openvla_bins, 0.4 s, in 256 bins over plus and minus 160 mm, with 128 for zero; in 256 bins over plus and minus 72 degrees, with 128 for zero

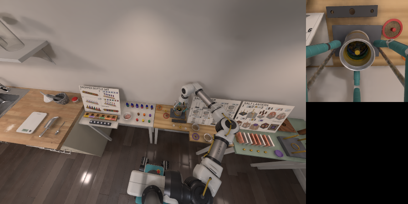R 272 68 1042, 0 57 82, -78 -52 36, 80, tips 0 -46 199, 40 23 200, -40 23 200. Base. Camera 1878, 0 -57 -82

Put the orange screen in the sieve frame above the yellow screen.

125 122 106 130 127 127 98 128 134 129 122 125 128 134 125 128 128 128 128
